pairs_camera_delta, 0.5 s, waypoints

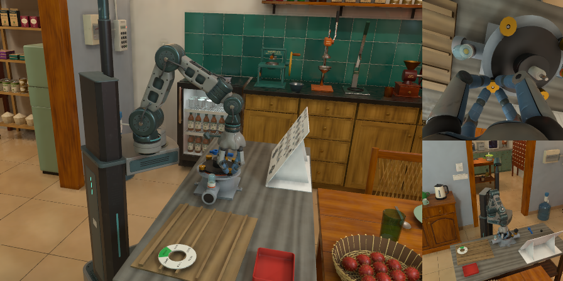R 75 111 1435, -4 94 34, 72 -21 66, 20, tips 0 -19 156, 20 0 156, 0 20 156, -19 0 156. Base. Camera 705, 3 -94 -34

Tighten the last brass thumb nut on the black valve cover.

position x=+1 y=+0 z=+0 rotation rx=-2.2 ry=+64.9 rz=+23.5 grip=-15 thumb thumb_x=+0 thumb_y=+6 thumb_z=-3 index index_x=-12 index_y=+0 index_z=-6 middle middle_x=+0 middle_y=-13 middle_z=-7 ring ring_x=+13 ring_y=+0 ring_z=-7 | base forward=+0 left=+0 turn_left=+0.0
